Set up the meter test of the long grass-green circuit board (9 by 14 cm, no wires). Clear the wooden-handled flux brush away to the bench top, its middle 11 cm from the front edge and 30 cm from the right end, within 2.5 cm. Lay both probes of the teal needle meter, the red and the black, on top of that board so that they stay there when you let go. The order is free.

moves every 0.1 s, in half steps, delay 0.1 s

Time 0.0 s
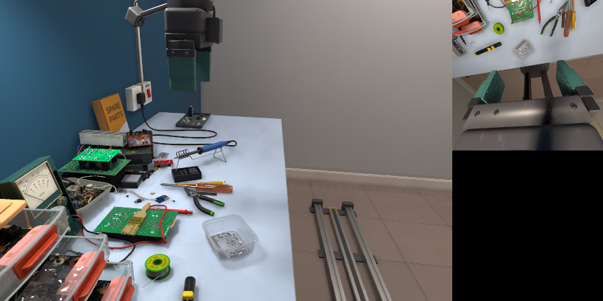C521 R489524381500600500516500599094e514475377

hold
R500504500
R500512500e500512500
R500524500e500524500
R500538500e500536500
R500550500e500546500
R500560500e500550500
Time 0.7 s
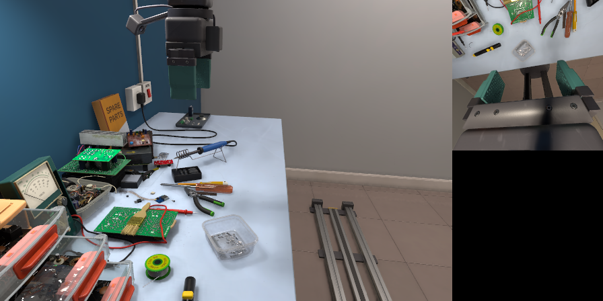C521 R489529381500600500516500599094e514482377

R500562500e500550500
R500562500e500548500
R500564500e500548500
R500562500e500548500
R500562500e500550500
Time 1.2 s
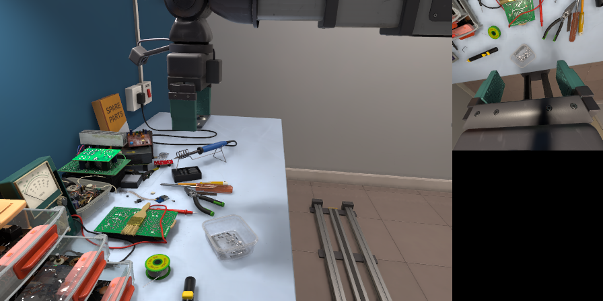C521 R489542381500600500516500599094e514494377

R500562500e500548500
R500562500e500550500
R500562500e500548500
R500564500e500550500
R500560500e500548500
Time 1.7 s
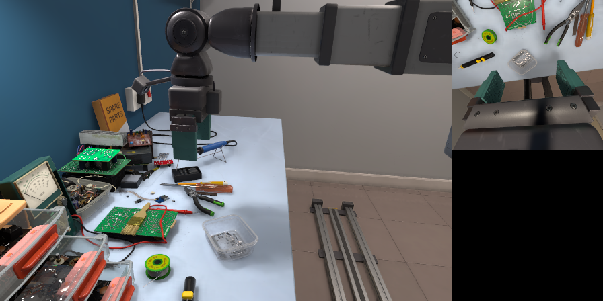C521 R489553381500600500516500599094e514504377

R500562500e500548500
R500560500e500548500
R500554500e500548500
R500542500e500542500
R500526500e500526500
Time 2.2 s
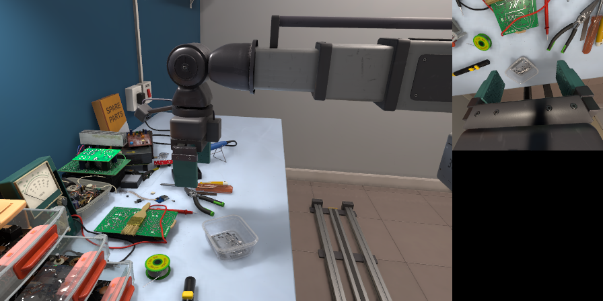C521 R489566381500600500516500599094e514517377

hold
hold
hold
R494500501501508502460
R488500503500518504460
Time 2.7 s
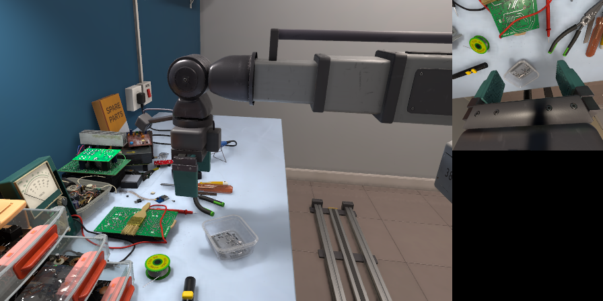C521 R489569381500600500516500599094e513520377

R480500505501530506460
R476500507502536508460
R473500506502540508460
R473498506503540510464
R473498506505540509500
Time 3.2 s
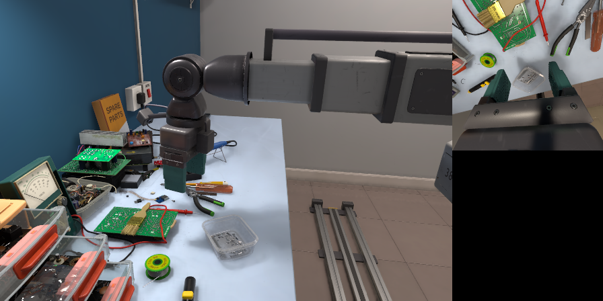C521 R484569383495600502543500590061e511520377

R472498507507540508500
R473500506506540506500
R474500508507540508500
R474498508507542508500
R474498508506540506500
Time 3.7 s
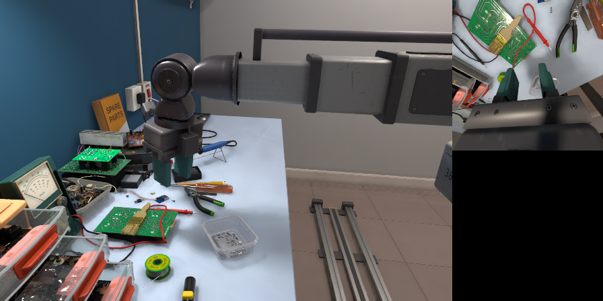C521 R477568384490599510571500571038e506520375

R474498508506540506500
R474496508507540505500
R474496508507542505500
R474496508509540504500
R474498508509540504500
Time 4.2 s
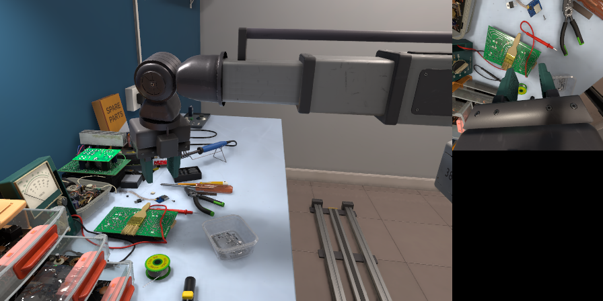C521 R471568386491598519591500542038e499520373

R476496507509540504500
R476496507508542502500
R477496509510540501500
R476496507510540501500
R476496507510538501500
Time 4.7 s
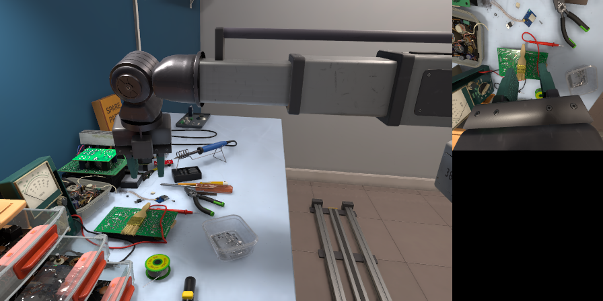C521 R465567388498596529600500508038e490520371

R481496507507534500500
R486496504504526500500
R492498502
R496498500502506499500
hold
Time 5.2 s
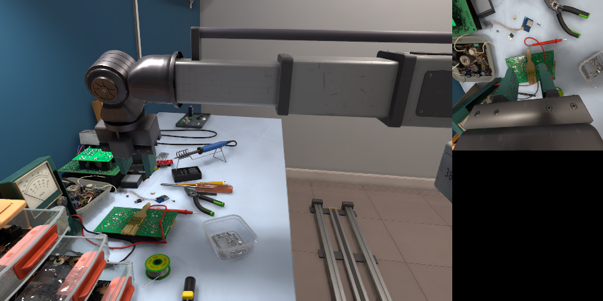C521 R461566389504594533599500486038e484520371

R500500500500500500500
hold
R500504500
R500516500e500516500
R500532500e500532500
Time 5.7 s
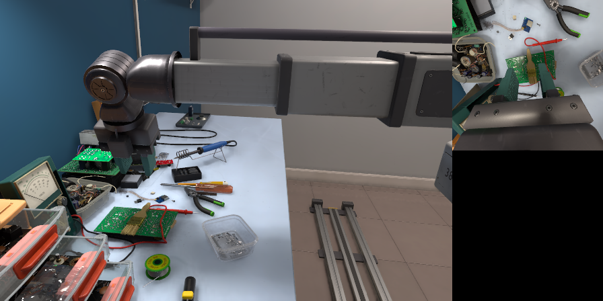C521 R461566389505594533599500486038e484521371

R500550500e501544502
R500560500e500548504
R500564500e500550504
R500562500e501550502
R500560500e500548500
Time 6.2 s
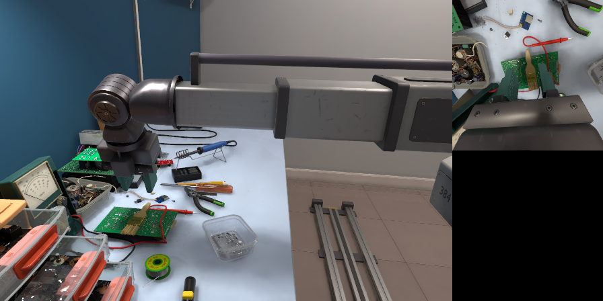C521 R461576389504595532599500486038e484530371

R500560500e500550500
R500556500e501550497
R500546500e500546496
Re500528496
hold
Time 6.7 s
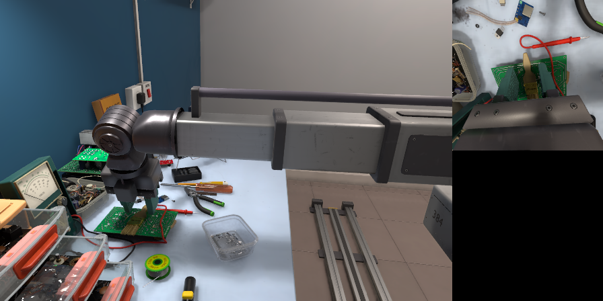C521 R461590389505594533599500486038e484544371

hold
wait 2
R500500500500500500496
hold
R500502500500500500496
hold
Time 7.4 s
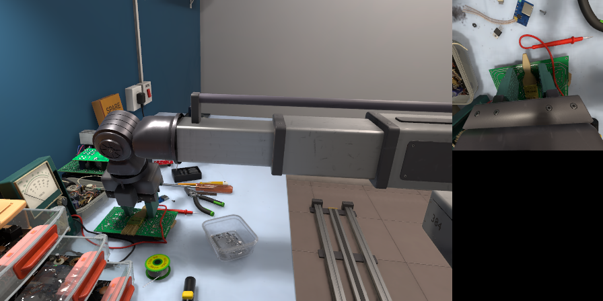C521 R461590389505594533599500486034e484544371

R500500500500500500496
hold
R500500500500500500496
hold
R500500500500500500496
